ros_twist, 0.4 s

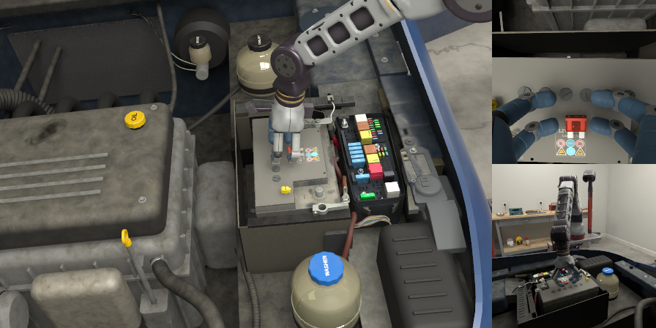R 898 -341 14, 17 1 -98, 1 -100 -1, 38, tips 18 -27 131, 18 27 131, -18 27 131, -18 -27 131. Camera 923 535 889, 5 -70 -72, -99 4 -11

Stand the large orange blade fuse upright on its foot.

twist: {linear: {x: -0.002, y: -0.003, z: -0.004}, angular: {x: -0.01, y: 0.01, z: -0.02}}
gripper: {position: 0.038}
thumb: {thumb_x: 0.000, thumb_y: 0.000, thumb_z: 0.000}
index: {index_x: 0.000, index_y: 0.000, index_z: 0.000}
middle: {middle_x: 0.000, middle_y: 0.000, middle_z: 0.000}
ring: {ring_x: 0.000, ring_y: 0.000, ring_z: 0.000}
